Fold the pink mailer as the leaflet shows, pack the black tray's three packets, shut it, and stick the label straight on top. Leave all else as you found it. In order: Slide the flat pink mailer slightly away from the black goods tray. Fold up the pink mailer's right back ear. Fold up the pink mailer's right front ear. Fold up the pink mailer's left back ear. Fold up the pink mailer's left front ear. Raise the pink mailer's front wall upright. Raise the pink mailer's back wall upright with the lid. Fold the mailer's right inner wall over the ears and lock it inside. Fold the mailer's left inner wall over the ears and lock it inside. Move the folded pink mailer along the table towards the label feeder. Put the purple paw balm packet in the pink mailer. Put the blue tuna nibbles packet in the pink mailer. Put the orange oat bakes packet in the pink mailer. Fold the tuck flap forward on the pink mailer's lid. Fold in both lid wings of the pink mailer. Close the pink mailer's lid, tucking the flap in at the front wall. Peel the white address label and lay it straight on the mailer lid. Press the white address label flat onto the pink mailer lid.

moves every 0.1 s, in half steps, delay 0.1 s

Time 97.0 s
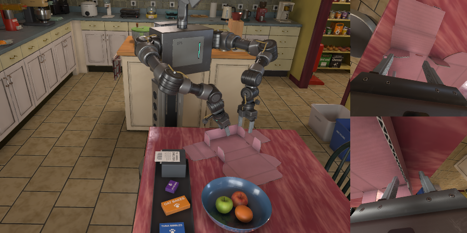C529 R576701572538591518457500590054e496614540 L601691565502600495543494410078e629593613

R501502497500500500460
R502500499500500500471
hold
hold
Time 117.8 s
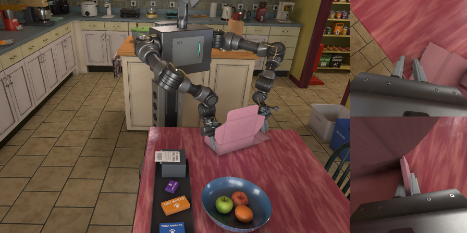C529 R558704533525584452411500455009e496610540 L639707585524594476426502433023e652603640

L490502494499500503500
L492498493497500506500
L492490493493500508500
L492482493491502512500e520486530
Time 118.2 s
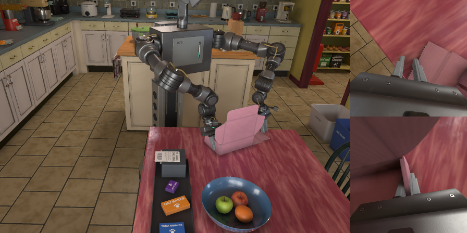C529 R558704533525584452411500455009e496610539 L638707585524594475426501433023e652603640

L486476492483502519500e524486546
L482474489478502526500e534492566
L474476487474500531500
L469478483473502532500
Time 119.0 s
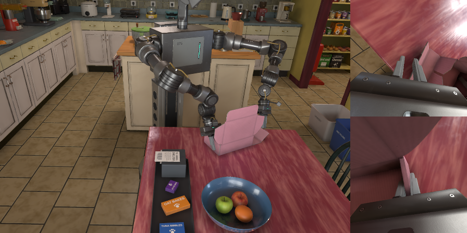C529 R557704533524584452411500454009e496610539 L632699582496586450432461438023e661604662

L460460475481510523500
L461456477483514519510
R507512500 L457458474488516516500
L454468473490516515520
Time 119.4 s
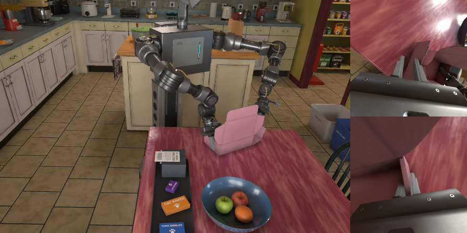C529 R557704533524584452411500454009e496610539 L624692578480577440436443448028e662606668

L450478469493518511500e494496474
L450490469495518507513
L448500466499520503500
R506512499 L446508462500518500500
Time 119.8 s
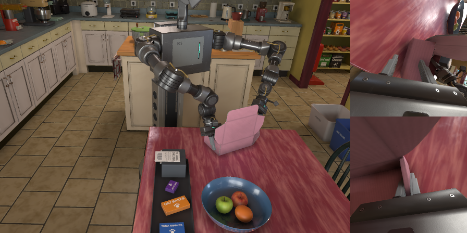C529 R557704533524584452411500454009e496610539 L615687572467572439435436459060e662606664

L443518454495508496500
L447526450490496494500
L466522462493492495500
hold
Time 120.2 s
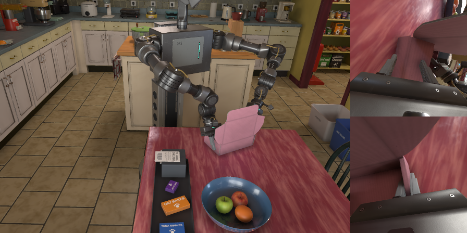C529 R557704533524585452411500455009e496610539 L604689564464570439432435466061e658610654

hold
hold
hold
L501504486498494489500
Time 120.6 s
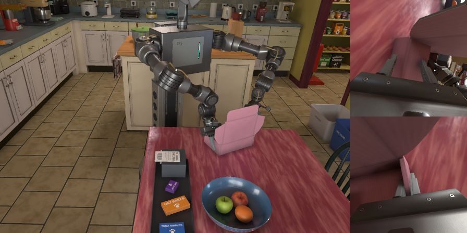C529 R557704533524585452411500455009e496610539 L602690562466570437432435465060e657611652

L500504472497490479500
L498504469498490469500
L500508472503490461500e468478433
L503512477505492458500e461474425
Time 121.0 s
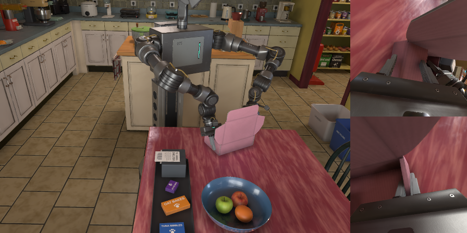C529 R557704533524585452411500455009e496610539 L602690559477572435427443463060e655610647

L506512478507494457497
L505518485513496458500
L503520489516498460500
L502524496519498461496
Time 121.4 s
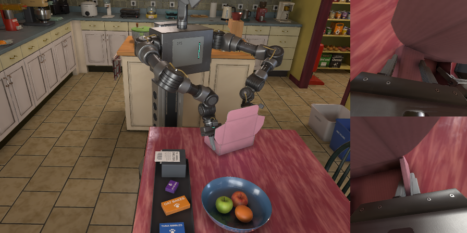C529 R557704533524585452411500455009e496610539 L602692555500578438416467458058e647606632

L504524500519498461490
L507524500519498461500
L508524502519500466493
L514522504517500469500
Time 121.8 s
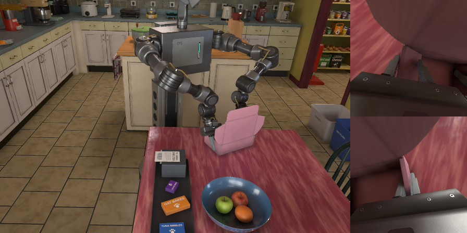C529 R557704533524585452411500455009e496610539 L603696555521583448411495455048e634604618

L517522506514500473497
L515516505508500482500
L508508502505500493462
hold
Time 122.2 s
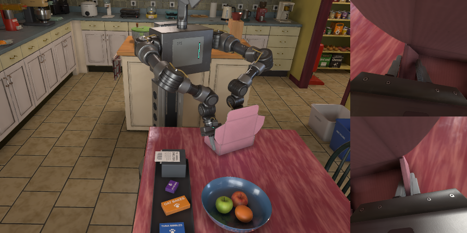C529 R558704533524585452411500455009e496610539 L605699556536582455412514455038e624605610

hold
hold
L499508498502498499500e492498493
L497506499499500505500
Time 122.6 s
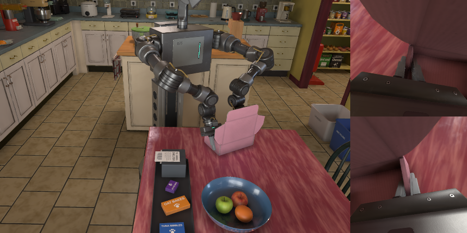C529 R557704533524585452411500455009e496610539 L607699557535582454412513455012e627605612

L500506500496500514500
R507512500 L503506501494500517500
L503508501495498515500
hold
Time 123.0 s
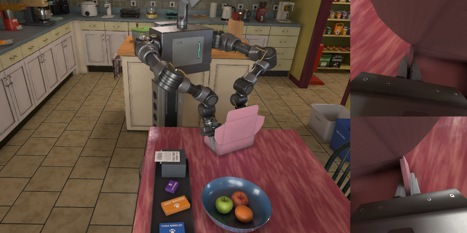C529 R557704533524584452411500455009e496610539 L607699557527583450411502455008e633604617

hold
hold
R504512500 L502506499
L503508501501500502507
L502514499
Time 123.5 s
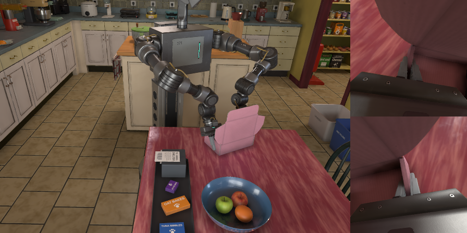C529 R558704533524584452411500455009e496610539 L607699557526583450411500454008e634605618

R504512500 L502520499
L502526499
L500530500502500503507
L502532499
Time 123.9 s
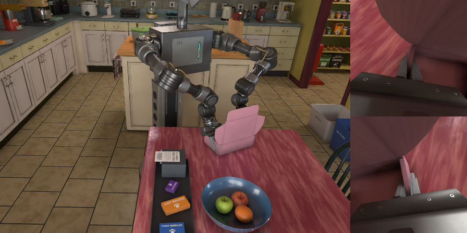C529 R558704533524584452411500455009e496610539 L607700557526582449411500454010e634605618

L502528499501500502500
L502526499
L502528499
L502528499
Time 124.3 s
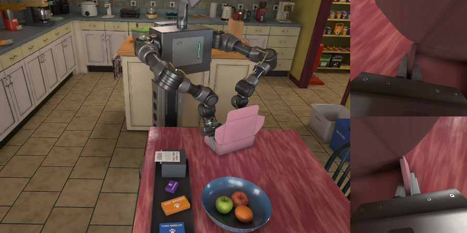C529 R558704533524584452411500455009e496610539 L607703557525583450411500454010e634607618

L502528499
L502532499
hold
hold
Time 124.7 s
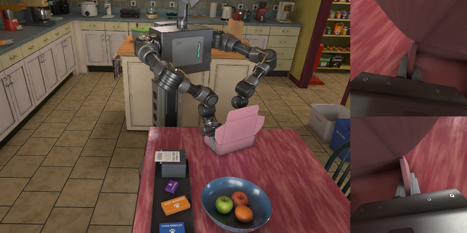C529 R558704533524584452411500455009e496610539 L607704557524584451411500454010e634608618

hold
R504506495 L503514498495500499490
R505502493495502496521 L504502500
R504502491 L504498500
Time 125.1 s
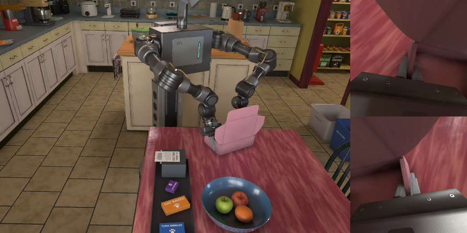C529 R558704533525584452411500455009e496610539 L607704557524584452411499454009e634608618

hold
R500504496
R500498496
R501462495497498499500
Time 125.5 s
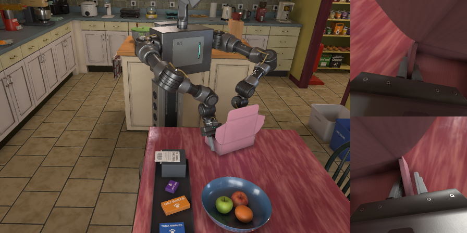C529 R558704532525584452411501455030e496610539 L607704557525583451411499453009e634608618

R501418495
R490390494497498499500
R472392496e475416485
R444406491498500501500
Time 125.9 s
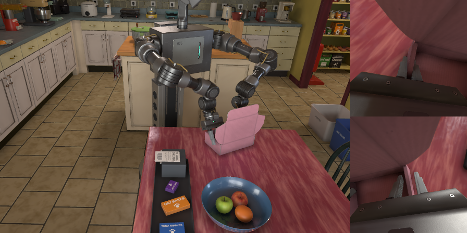C529 R557691531526583451411501454030e494601537 L607704557525583451411499454009e634608618

R422418490499500503540e439416482 L499496498
R413422490500500504540e438402490 L499460498
R417416493501500509540e447390501 L499418498
R425406498501500513540e460378514 L501388502
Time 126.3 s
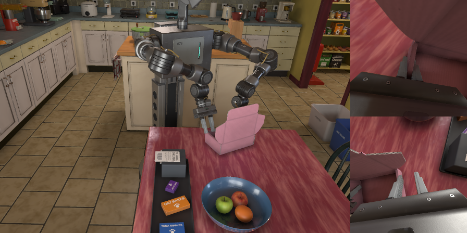C529 R543672529525583450411499454044e482579534 L607699557525583450411499454009e635603619

R429402502501500518540e466376525 L503388510
R435400503502500520540e464384530 L511394523501500502500
R437400502503500521530e462388538 L522402538
R438396501501500522500e460388547 L531412554503500501500
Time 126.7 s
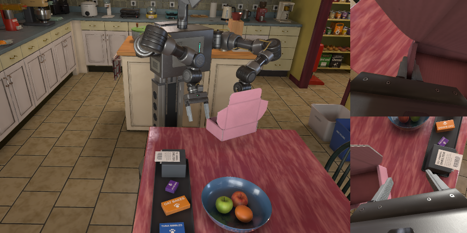C529 R531655529517585451412491454094e476562538 L608680559525583450411499455009e637591621

R439394503501500522500e458398550 L537420567
R439396503501500522500e454402557 L542428575503498501500
R442402504502500520500e455408561 L540434572503498501500
R462434502501500513500e471436545 L525456548
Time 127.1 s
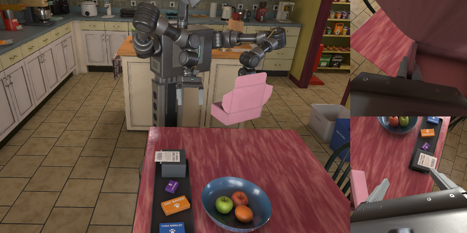C529 R519635529505587451414479453110e467542547 L615664571524583451411499455009e645578632

R483472503501500506500
L503500501
R501504495
hold
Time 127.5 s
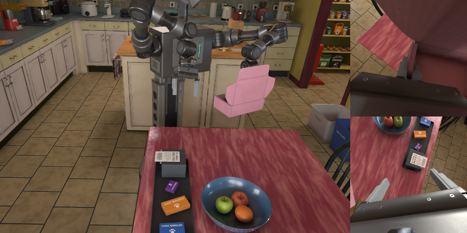C529 R514626530500588452416474453110e463534553 L618659577525584452411500454009e648573638

hold
hold
R499498503 L498496504
R500498500 L498496504
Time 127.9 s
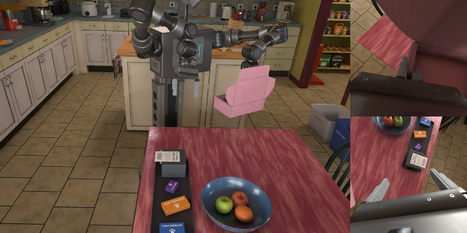C529 R514627530500588452416474453110e463534553 L618659577525584452411500454009e648573638

hold
hold
hold
B500500499
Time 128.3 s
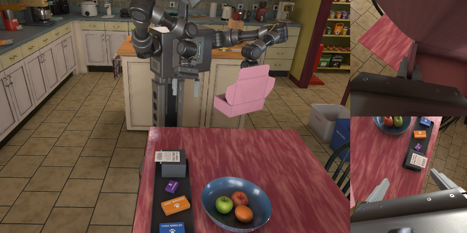C529 R514626529500588452416474453110e463534553 L618658578525584452411500454009e648572638

B500500495
B500500490
R498500501 B500500484
B500500479
